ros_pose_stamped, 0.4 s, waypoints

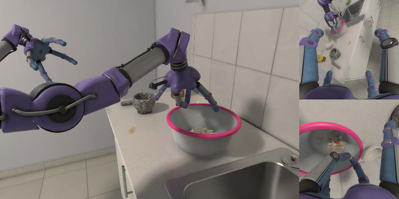R 817 -596 1067, 39 -4 -92, 92 -8 39, 2, tips 0 -6 177, 132 0 169, 0 15 178, -121 0 174. L 738 1 1215, -4 -87 -50, -100 -1 9, 195, tips 0 110 179, 110 0 179, 0 -110 179, -110 0 179. Camera 85 -793 1386, 84 41 -37, 42 -90 -4
right_pose: {position: {x: 0.8171, y: -0.5962, z: 1.0672}, orientation: {x: 0.723, y: 0.662, z: 0.133, w: 0.146}}
right_gripper: {position: 0.0016}
right_thumb: {thumb_x: 0.0000, thumb_y: -0.0059, thumb_z: 0.1772}
right_index: {index_x: 0.1320, index_y: 0.0000, index_z: 0.1690}
right_middle: {middle_x: 0.0001, middle_y: 0.0153, middle_z: 0.1777}
right_ring: {ring_x: -0.1210, ring_y: 0.0003, ring_z: 0.1744}
left_pose: {position: {x: 0.7380, y: 0.0010, z: 1.2145}, orientation: {x: 0.633, y: -0.591, z: 0.327, w: 0.380}}
left_gripper: {position: 0.1954}
left_thumb: {thumb_x: 0.0000, thumb_y: 0.1098, thumb_z: 0.1788}
left_index: {index_x: 0.1099, index_y: 0.0000, index_z: 0.1788}
left_middle: {middle_x: 0.0000, middle_y: -0.1099, middle_z: 0.1788}
left_ring: {ring_x: -0.1099, ring_y: 0.0000, ring_z: 0.1788}

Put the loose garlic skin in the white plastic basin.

right_pose: {position: {x: 0.8192, y: -0.5985, z: 1.0588}, orientation: {x: 0.716, y: 0.674, z: 0.135, w: 0.125}}
right_gripper: {position: 0.0000}
right_thumb: {thumb_x: 0.0000, thumb_y: -0.0036, thumb_z: 0.1758}
right_index: {index_x: 0.1322, index_y: 0.0000, index_z: 0.1692}
right_middle: {middle_x: -0.0004, middle_y: 0.0112, middle_z: 0.1756}
right_ring: {ring_x: -0.1216, ring_y: 0.0003, ring_z: 0.1746}
left_pose: {position: {x: 0.7380, y: 0.0011, z: 1.2145}, orientation: {x: 0.632, y: -0.591, z: 0.327, w: 0.380}}
